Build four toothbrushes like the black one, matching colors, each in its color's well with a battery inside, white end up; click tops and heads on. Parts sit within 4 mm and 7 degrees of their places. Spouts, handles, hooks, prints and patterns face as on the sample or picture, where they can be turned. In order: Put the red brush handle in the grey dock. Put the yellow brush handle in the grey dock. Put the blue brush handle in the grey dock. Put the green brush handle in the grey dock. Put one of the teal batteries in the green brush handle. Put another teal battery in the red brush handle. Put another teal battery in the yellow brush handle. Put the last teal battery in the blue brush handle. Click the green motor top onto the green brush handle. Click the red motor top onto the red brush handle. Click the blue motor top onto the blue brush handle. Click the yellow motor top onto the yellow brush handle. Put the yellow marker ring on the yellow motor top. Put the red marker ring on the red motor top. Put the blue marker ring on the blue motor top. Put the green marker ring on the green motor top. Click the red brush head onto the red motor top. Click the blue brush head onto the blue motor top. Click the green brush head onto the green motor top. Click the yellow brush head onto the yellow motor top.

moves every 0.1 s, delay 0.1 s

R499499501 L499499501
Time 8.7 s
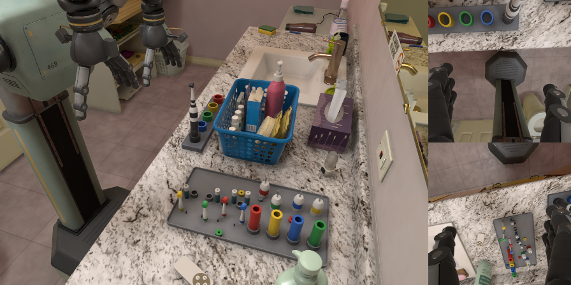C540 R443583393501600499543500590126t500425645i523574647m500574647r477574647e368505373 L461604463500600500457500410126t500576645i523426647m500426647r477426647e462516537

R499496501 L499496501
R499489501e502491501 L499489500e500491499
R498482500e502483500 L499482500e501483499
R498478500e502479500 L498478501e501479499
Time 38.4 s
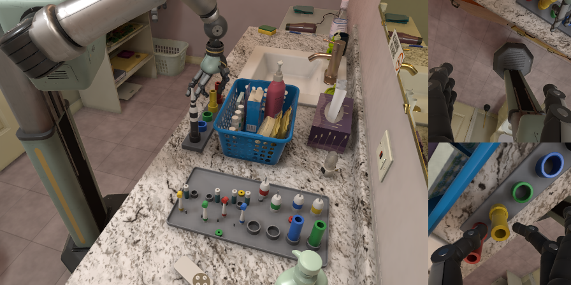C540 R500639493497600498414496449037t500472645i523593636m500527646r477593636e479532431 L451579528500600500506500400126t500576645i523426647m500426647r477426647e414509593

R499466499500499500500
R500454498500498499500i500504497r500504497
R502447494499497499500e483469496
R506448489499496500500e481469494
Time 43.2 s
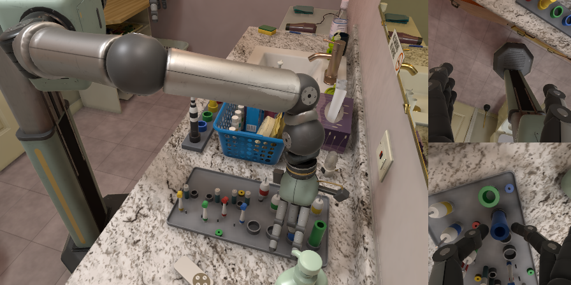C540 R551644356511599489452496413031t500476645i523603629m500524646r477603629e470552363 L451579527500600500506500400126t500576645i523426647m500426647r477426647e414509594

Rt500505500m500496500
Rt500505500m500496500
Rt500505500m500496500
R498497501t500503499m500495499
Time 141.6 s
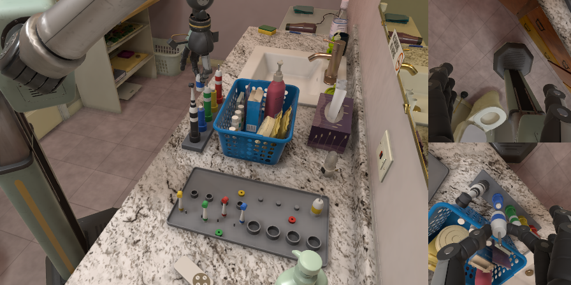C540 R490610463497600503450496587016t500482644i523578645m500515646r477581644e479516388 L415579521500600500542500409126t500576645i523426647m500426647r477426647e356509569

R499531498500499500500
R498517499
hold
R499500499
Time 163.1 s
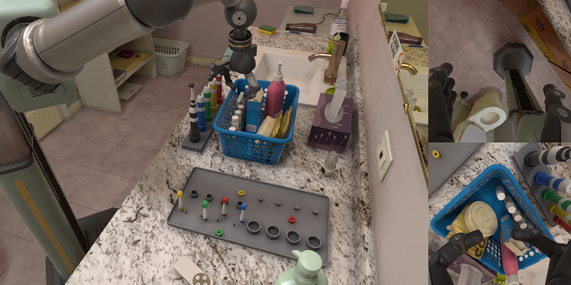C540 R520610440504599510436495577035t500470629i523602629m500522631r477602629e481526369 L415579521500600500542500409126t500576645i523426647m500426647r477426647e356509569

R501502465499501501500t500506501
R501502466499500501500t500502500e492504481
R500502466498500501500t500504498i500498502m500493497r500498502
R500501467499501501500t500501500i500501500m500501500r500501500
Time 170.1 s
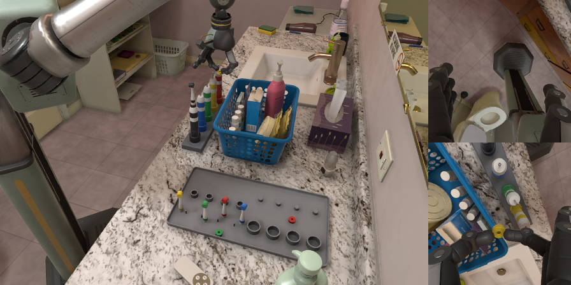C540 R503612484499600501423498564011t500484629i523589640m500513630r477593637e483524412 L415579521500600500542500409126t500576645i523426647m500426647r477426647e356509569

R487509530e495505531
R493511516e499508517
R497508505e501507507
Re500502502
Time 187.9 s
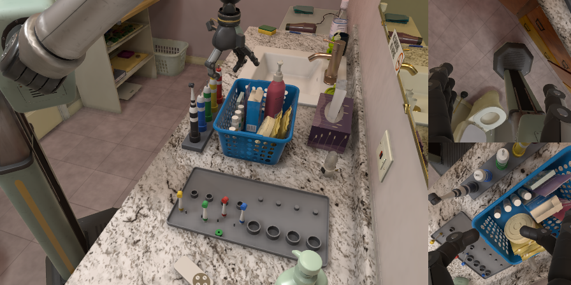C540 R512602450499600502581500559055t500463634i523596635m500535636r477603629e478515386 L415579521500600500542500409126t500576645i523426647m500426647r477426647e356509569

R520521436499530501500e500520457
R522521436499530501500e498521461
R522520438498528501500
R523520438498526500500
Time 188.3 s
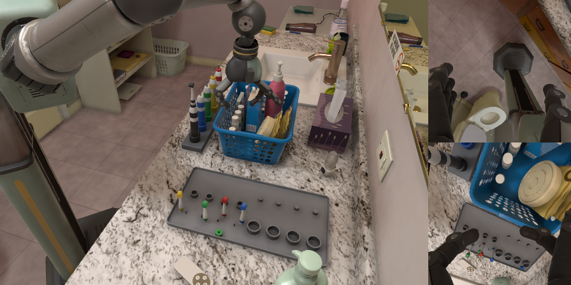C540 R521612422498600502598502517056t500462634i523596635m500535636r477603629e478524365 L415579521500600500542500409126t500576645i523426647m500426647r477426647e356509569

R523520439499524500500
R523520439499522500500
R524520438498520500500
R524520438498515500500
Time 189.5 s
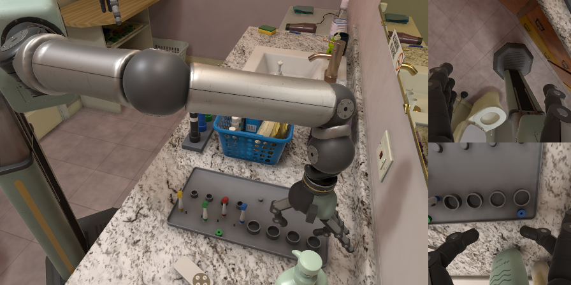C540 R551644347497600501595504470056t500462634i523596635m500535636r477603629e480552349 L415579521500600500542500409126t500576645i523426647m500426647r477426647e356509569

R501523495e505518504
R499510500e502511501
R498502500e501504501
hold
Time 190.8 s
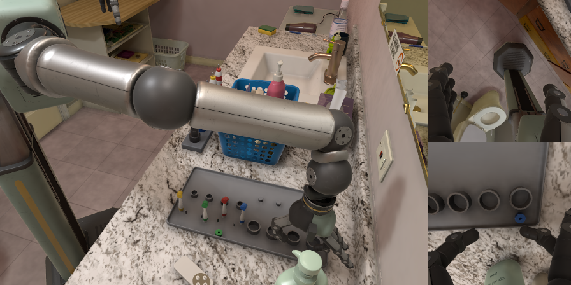C540 R552653346497600501595503470056t500462634i523596635m500535636r477603629e482559350 L415579521500600500542500409126t500576645i523426647m500426647r477426647e356509569

R498505501503501497500
R497511501505501495500
R497513500507501493500
R498513500508501492500
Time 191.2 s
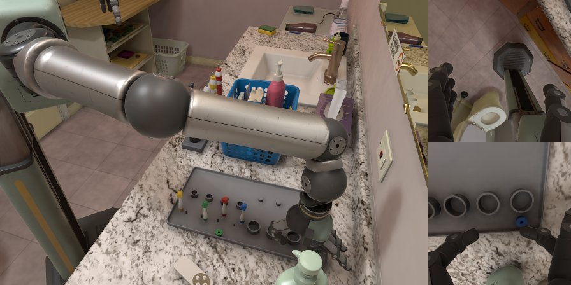C540 R552656346502600505595500469056t500462634i523596635m500535636r477603629e480561346 L415579521500600500542500409126t500576645i523426647m500426647r477426647e356509569

R498512500505501494500
R498510501
R499505502501500499500
Rm500501501
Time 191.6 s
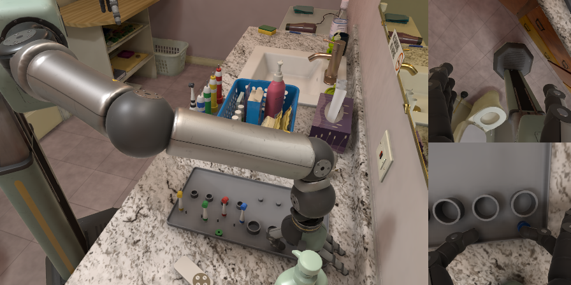C540 R552661346509599511595495468055t500462634i523596635m500535634r477603629e474563339 L415579521500600500542500409126t500576645i523426647m500426647r477426647e356509569

R496502501
R493502502m500502502
R489502504
R485502505m500501503
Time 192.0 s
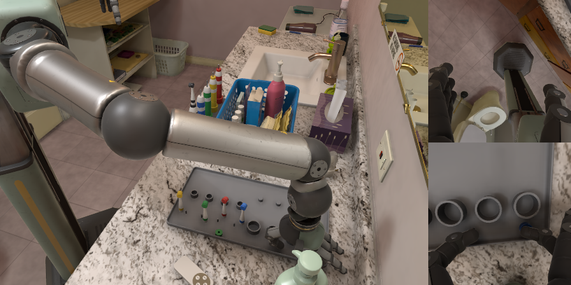C540 R550661347510599512595494468057t500462634i523596635m500537634r477603629e472564337 L415579521500600500542500409126t500576645i523426647m500426647r477426647e356509569

R483502506
R485500506
R488499505t500500501m500499500
R491498504m500499499
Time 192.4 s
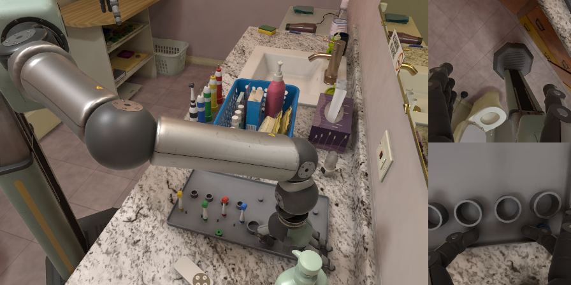C540 R545662349509599512595495468057t500463633i523596635m500537637r477603629e469564333 L415579521500600500542500409126t500576645i523426647m500426647r477426647e356509569

R495495502
R499491501t500501498i500507494m500498498
R503489500498500501500t500505495m500495494
R505490498496500501500t500508495m500492495
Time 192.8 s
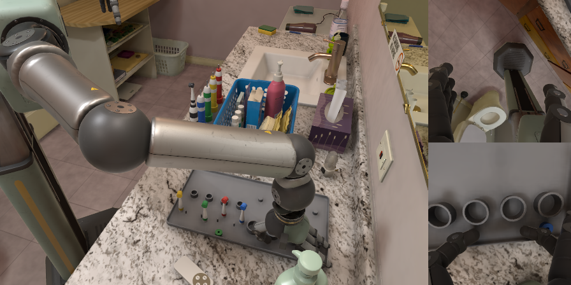C540 R544659349509599512595495468054t500464633i523598634m500535635r477603629e467564332 L415579521500600500542500409126t500576645i523426647m500426647r477426647e356509569

R508494498495500501500t500510496m500491496
R509496497495500502500m500490499
R510496497495500502500t500505500m500495500
R510496497495500502500t500505501m500495500
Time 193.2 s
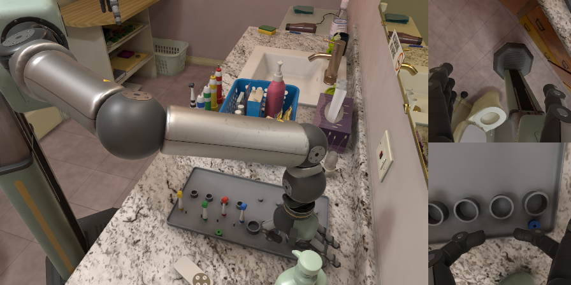C540 R548657348506600505595496468033t500473628i523601631m500524631r477603629e472562337 L415579521500600500542500409126t500576645i523426647m500426647r477426647e356509569

R509497497495500501500t500502501m500499500
R508497498496500500500t500502499i500499500m500497498r500497503
R504497498t500501500i500502498m500497500r500500501
Rm500500501
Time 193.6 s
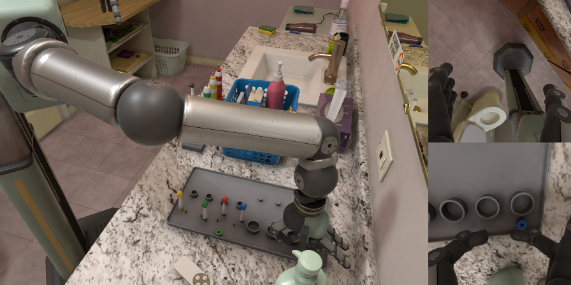C540 R552656347505600499595495469027t500476629i523599633m500521630r477602630e477562343 L415579521500600500542500409126t500576645i523426647m500426647r477426647e356509569

Rt500501500i500503497m500497500r500499501
Ri500504497m500499500r500500499
R498499501
R492499500499499502500t500503499i500501499m500496498r500499500
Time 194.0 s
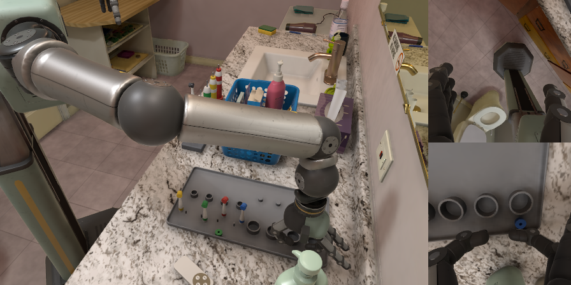C540 R552656346505600499595495469025t500477629i523600631m500519630r477600631e478562344 L415579521500600500542500409126t500576645i523426647m500426647r477426647e356509569

R486498498498499504500t500501500i500502498m500499500r500503497
R480498496497500506500t500502500m500501500r500502498
R476499496496500507500m500502501r500502498
R476502496496499507500t500501500r500502498
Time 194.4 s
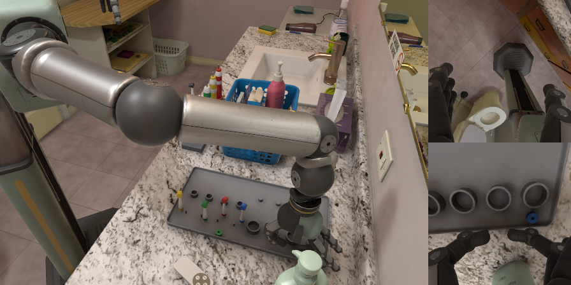C540 R546656345498600495595500469022t500478629i523602629m500518630r477597634e477561343 L415579521500600500542500409126t500576645i523426647m500426647r477426647e356509569

R480505497497499506500
R487507498
R495507500
R498504500
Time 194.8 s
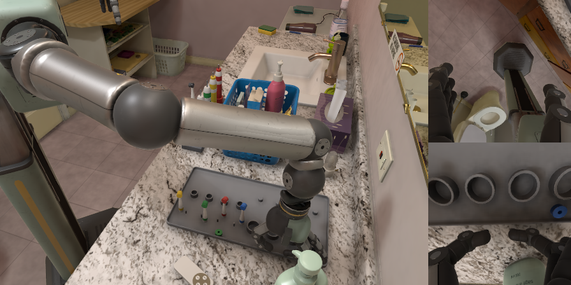C540 R539659344491599492595506470023t500479629i523603629m500519630r477595635e476562342 L415579521500600500542500409126t500576645i523426647m500426647r477426647e356509569

R498501501
R496499502
R493498503
R490498503
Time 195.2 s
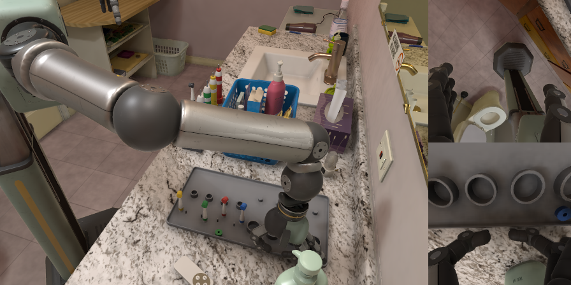C540 R538660344491599492595506470023t500479629i523603629m500519630r477595635e476563342 L415579521500600500542500409126t500576645i523426647m500426647r477426647e356509569

R487498504
R486499505
R486499505
R488499504
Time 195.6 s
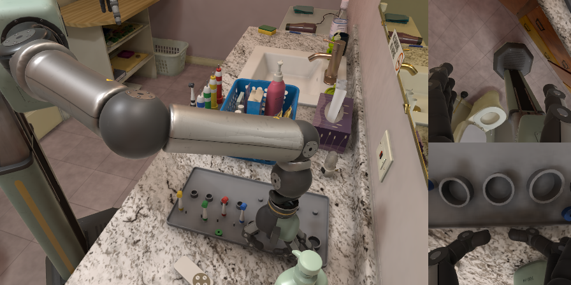C540 R533660346492599492595506470023t500479629i523603628m500519630r477595635e473563338 L415579521500600500542500409126t500576645i523426647m500426647r477426647e356509569

R492498502
R498492501
R505486500501500500500
R518488499502500497500
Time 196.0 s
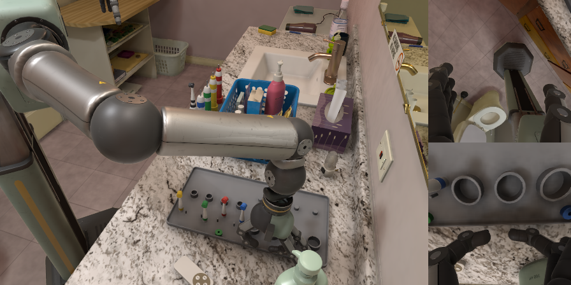C540 R532658346492599492595506470023t500479629i523603628m500519630r477595635e470563335 L415579521500600500542500409126t500576645i523426647m500426647r477426647e356509569

R529493499503500495500
R535498498503500493500
R535500498503500492500
R527499499502501494500
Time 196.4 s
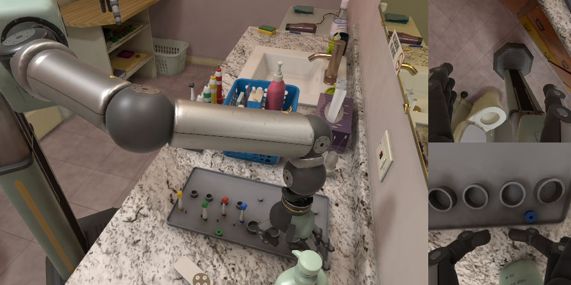C540 R545656346499600497595500470023t500479629i523603628m500519630r477595635e474562340 L415579521500600500542500409126t500576645i523426647m500426647r477426647e356509569

R518499499501501496500
R509499500
hold
hold
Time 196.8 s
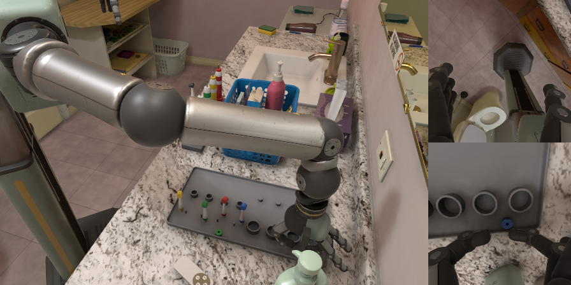C540 R552657345504600498595496469023t500479629i523603629m500519630r477595635e478563344 L415579521500600500542500409126t500576645i523426647m500426647r477426647e356509569

hold
R504503499
R508509497500499499500
R506513498
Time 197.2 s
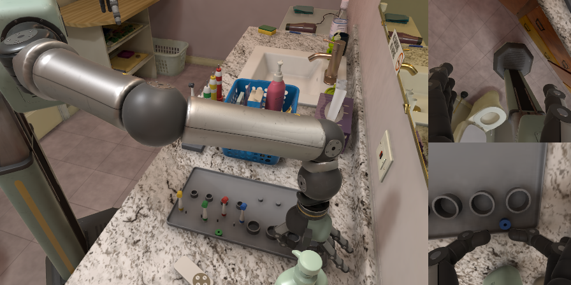C540 R553658345504600498595495470023t500479629i523603628m500519630r477595635e479563345 L415579521500600500542500409126t500576645i523426647m500426647r477426647e356509569

R502513499500500499500t500502500m500498500r500507494
R499508500t500505500m500495500
R498502500
R498499500t500504500m500495500
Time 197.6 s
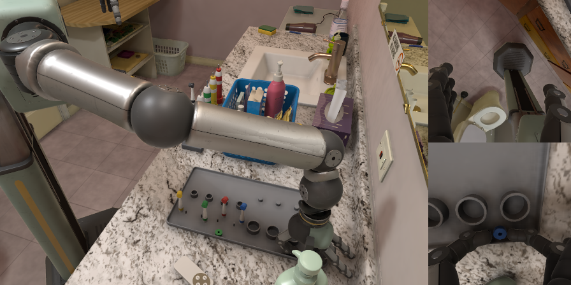C540 R555663344505600499595495470017t500481629i523603629m500516631r477599632e481566347 L415579521500600500542500409126t500576645i523426647m500426647r477426647e356509569

Rt500503500m500495500
Rt500499500m500499500
Rt500500499i500496503m500496498r500501499
Ri500494505r500498502
Rt500503499i500494505m500495498r500496503
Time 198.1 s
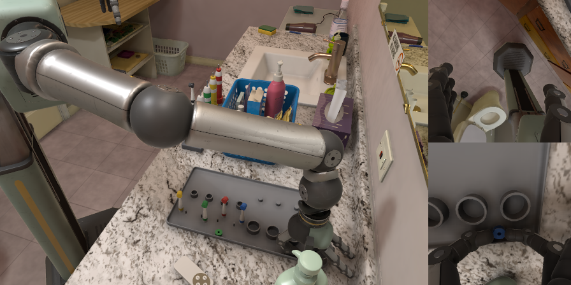C540 R555663344505600499595495470014t500483629i523602629m500514631r477600631e481566347 L415579521500600500542500409126t500576645i523426647m500426647r477426647e356509569

Rt500503499i500494505m500497499r500496503
R498498501i500494505
R498491501i500493505r500495503e500493500
R498480501m500497499r500495504
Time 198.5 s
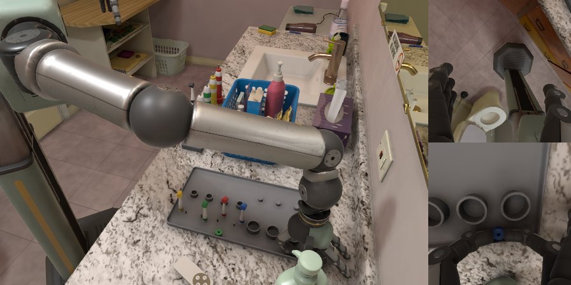C540 R555662344505600498595495470012t500483629i523594636m500513630r477595635e480565347 L415579521500600500542500409126t500576645i523426647m500426647r477426647e356509569

R497464503500496500500t500503499m500496499r500495504
R495452508500492500500i500497502
R489449519500488500500i500497502r500501499
R483451530499485501500
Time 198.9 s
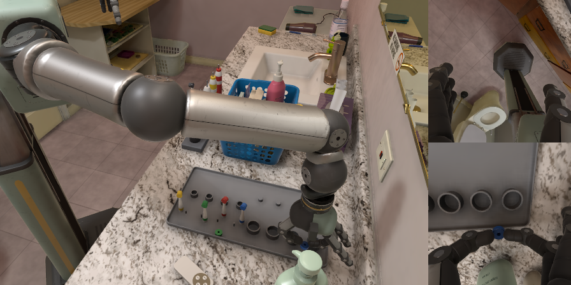C540 R554649346505600499597494475011t500484629i523590639m500513631r477590639e478559344 L415579521500600500542500409126t500576645i523426647m500426647r477426647e356509569

R476460542499481501500e492482493
R472468552500479502500e492478496
R469474555500477502500e495475501
R468475557500475502500e497477504
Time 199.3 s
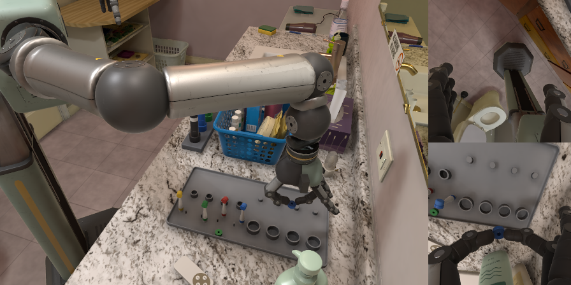C540 R545632362505600499600495502011t500484629i523587640m500513631r477589640e473551340 L415579521500600500542500409126t500576645i523426647m500426647r477426647e356509569

R468476556500474502500e499476508
R468476556500473502500e502477512
R469476556500472501500e504478515
R469476555500472501500e506478519
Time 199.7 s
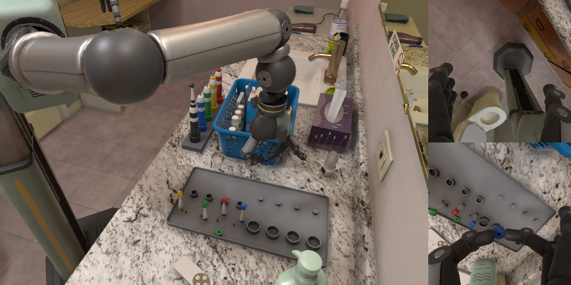C540 R532621386504600500592496540011t500484629i523587641m500513631r477589640e472541342 L415579521500600500542500409126t500576645i523426647m500426647r477426647e356509569

R469476556501472502500e505471524
R469476556501471502500e505469529
R469475556501471501500e505472531
R469476556501472501500e504473533
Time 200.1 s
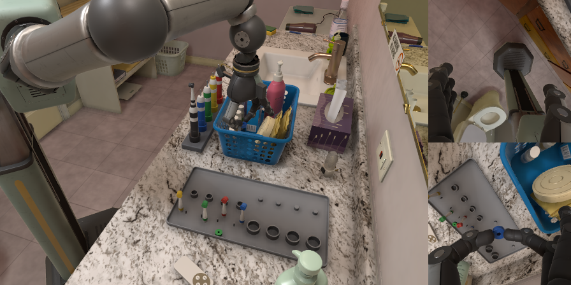C540 R519611410503600501567498574011t500484629i523587641m500513631r477589640e473529351 L415579521500600500542500409126t500576645i523426647m500426647r477426647e356509569

R469476555501473501500e500468537
R470475555501474501500e498469539
R469475555501474501500e499474540
R470477555501476501500e499479541
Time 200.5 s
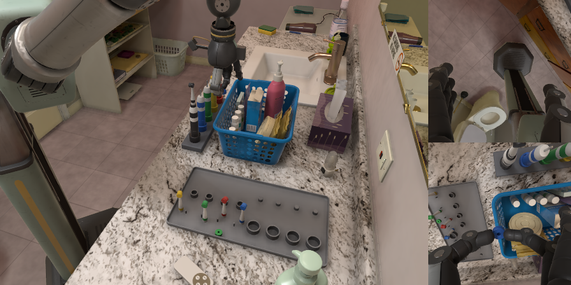C540 R506601434501600501531498595011t500484629i523587641m500513631r477589640e473516366 L415579521500600500542500409126t500576645i523426647m500426647r477426647e356509569

R472483551501479501500e499484539
R475492545501483501500e501491536
R480508534501486501500e506499528
R486525523501488500500e512509521
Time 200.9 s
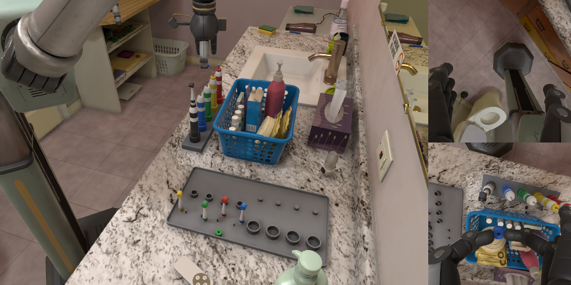C540 R494594457500600502500498600011t500484629i523587641m500513631r477589640e473509383 L415579521500600500542500409126t500576645i523426647m500426647r477426647e356509569

R493539512501489500500e518520513
R497545504501490500500e519524508
R499537499501494500500e514519505
R498526498
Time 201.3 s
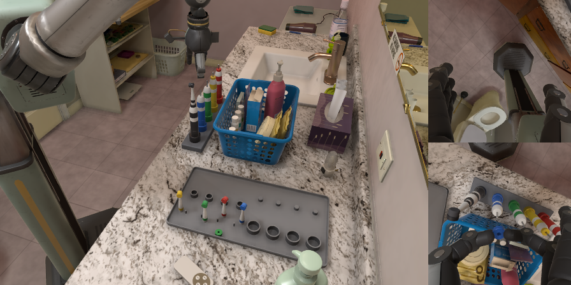C540 R490609464499600502483498598011t500484629i523587641m500513631r477589640e479515390 L415579521500600500542500409126t500576645i523426647m500426647r477426647e356509569

R498512498
R499503499
Ri500499500m500495497r500505497
hold
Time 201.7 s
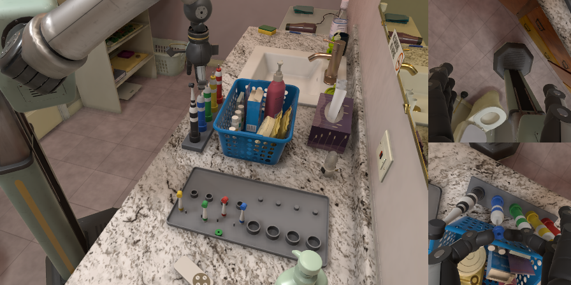C540 R490616464499600503481497598011t500484629i523587641m500513631r477589640e482519391 L415579521500600500542500409126t500576645i523426647m500426647r477426647e356509569

hold
hold
hold
R499500497r500499500
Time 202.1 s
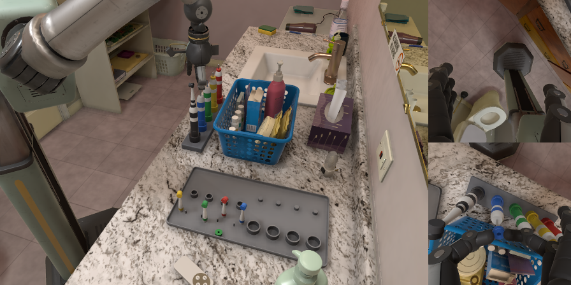C540 R490616464499600503481497598011t500484629i523586641m500513631r477593637e482519391 L415579521500600500542500409126t500576645i523426647m500426647r477426647e356509569

hold
Rr500498501
Rr500495503
hold
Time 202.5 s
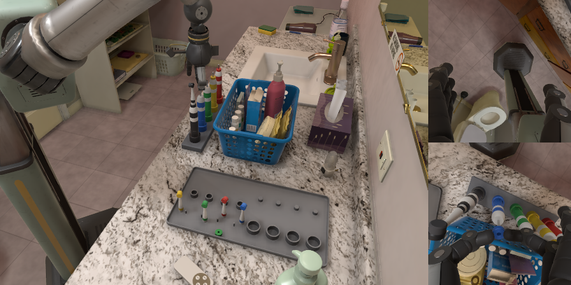C540 R490616463499600503481497598011t500484629i523586641m500513631r477591638e482519390 L415579521500600500542500409126t500576645i523426647m500426647r477426647e356509569

R500500500
R500503499
R500505499
R499504499
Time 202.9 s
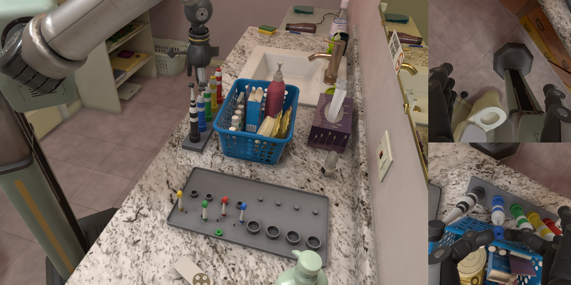C540 R490617463499600503481497598011t500484629i523586641m500513631r477587640e482519390 L415579521500600500542500409126t500576645i523426647m500426647r477426647e356509569

R499503499
R499504499
R499504499
hold
